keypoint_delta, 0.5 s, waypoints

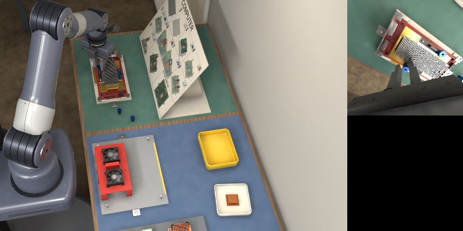R -195 1391 1257, 0 100 0, 88 0 -48, 20. Base. Camera 2269, 5 80 60, 100 -6 0

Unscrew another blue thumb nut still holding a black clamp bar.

R502500500507500509493500491 B500500500
